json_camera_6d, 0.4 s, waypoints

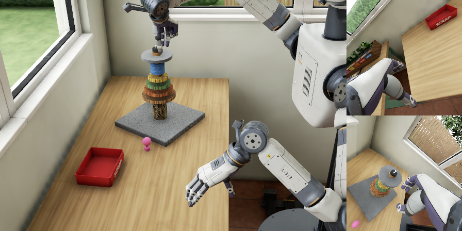R -38 -251 1525, 4 84 54, 25 -53 81, 44, tips 15 17 124, 24 76 126, 6 76 125, -10 40 66, -21 39 59. L 106 221 1176, 3 86 51, 99 -8 7, 96, tips 15 12 123, 21 -106 124, 4 -106 125, -13 -107 122, -28 -104 102. Base. Camera 958, -3 -86 -51
{"right": {"position": [-0.038, -0.251, 1.525], "rotation": [-0.969, -0.100, 0.228, 0.246, -0.535, 0.809], "gripper": 0.044, "thumb": [0.015, 0.017, 0.124], "index": [0.024, 0.076, 0.126], "middle": [0.006, 0.076, 0.125], "ring": [-0.010, 0.040, 0.066], "little": [-0.021, 0.039, 0.059]}, "left": {"position": [0.106, 0.221, 1.176], "rotation": [-0.096, -0.508, 0.856, 0.995, -0.076, 0.067], "gripper": 0.096, "thumb": [0.015, 0.012, 0.123], "index": [0.021, -0.106, 0.124], "middle": [0.004, -0.106, 0.125], "ring": [-0.013, -0.107, 0.122], "little": [-0.028, -0.104, 0.102]}, "base": [0.000, 0.000, 0.000]}

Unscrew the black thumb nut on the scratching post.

{"right": {"position": [-0.064, -0.290, 1.626], "rotation": [-0.823, -0.269, 0.500, 0.566, -0.439, 0.697], "gripper": 0.044, "thumb": [0.015, 0.017, 0.124], "index": [0.024, 0.076, 0.126], "middle": [0.006, 0.076, 0.125], "ring": [-0.010, 0.040, 0.066], "little": [-0.021, 0.039, 0.060]}, "left": {"position": [0.105, 0.221, 1.176], "rotation": [-0.096, -0.508, 0.856, 0.995, -0.076, 0.067], "gripper": 0.096, "thumb": [0.015, 0.012, 0.123], "index": [0.021, -0.106, 0.124], "middle": [0.004, -0.106, 0.125], "ring": [-0.013, -0.107, 0.122], "little": [-0.028, -0.104, 0.102]}, "base": [0.000, 0.000, 0.000]}
